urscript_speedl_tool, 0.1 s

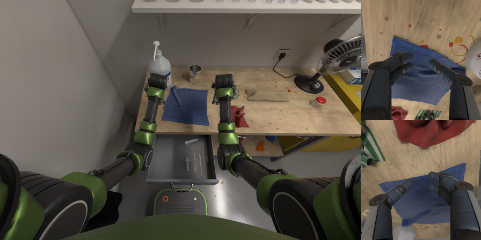R 225 675 574, 2 100 6, -25 6 -97, 27, tips 0 -23 145, 12 22 146, -12 21 146. L -119 672 572, -1 100 6, -17 -6 98, 28, tips 0 23 146, 12 -22 147, -12 -22 147. Base. Head 0 58. Camera 1694, 0 85 53, 100 0 0

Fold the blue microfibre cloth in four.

speedl(in_tool([-0.082, -0.016, 0.073, -0.08, 0.00, -0.12]), a=5) # right
rq_move(199) # right
set_thumb([0.000, -0.029, 0.002]) # right
set_index([0.000, 0.023, 0.002]) # right
set_middle([0.000, 0.012, 0.001]) # right
speedl(in_tool([-0.061, 0.068, 0.072, 0.08, 0.01, 0.27]), a=5) # left
rq_move(198) # left
set_thumb([0.000, 0.000, 0.000]) # left
set_index([0.000, 0.000, 0.000]) # left
set_middle([0.000, 0.000, 0.000]) # left
set_base([0.000, 0.000, 0.00])
set_head([0.00, 0.00])
